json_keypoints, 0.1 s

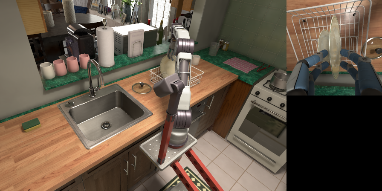R 761 -442 266, -1 -10 -100, 6 99 -10, 31, tips 18 -24 147, 18 23 147, -18 24 146, -18 -23 147. Base. Camera -150 715 920, 59 -54 -60, -64 -77 7
{"arm": {"points": [761.9, -430.4, 385.1, 759.3, -467.3, 268.1, 762.3, -416.7, 263.2], "thumb": [18.2, -23.6, 146.5], "index": [18.4, 23.3, 146.5], "middle": [-18.4, 23.6, 146.4], "ring": [-18.4, -23.5, 146.9]}, "base": [0.0, 0.0, 0.000]}

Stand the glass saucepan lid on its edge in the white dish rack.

{"arm": {"points": [761.4, -431.4, 386.1, 758.5, -475.2, 269.8, 762.2, -410.8, 263.5], "thumb": [18.2, -30.8, 146.6], "index": [18.4, 30.9, 146.5], "middle": [-18.4, 31.3, 146.4], "ring": [-18.4, -31.2, 146.9]}}
